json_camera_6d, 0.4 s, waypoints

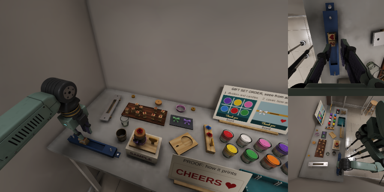R -268 164 530, -4 74 67, 36 -61 70, 24. Base. Camera 539, 0 -78 -62
{"arm": {"position": [-0.268, 0.164, 0.530], "rotation": [-0.931, -0.270, 0.246, 0.363, -0.612, 0.703], "gripper": 0.024}, "base": [0.000, 0.000, 0.000]}

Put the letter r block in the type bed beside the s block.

{"arm": {"position": [-0.212, 0.108, 0.541], "rotation": [-0.703, -0.619, 0.351, 0.697, -0.499, 0.515], "gripper": 0.024}, "base": [0.000, 0.000, 0.000]}
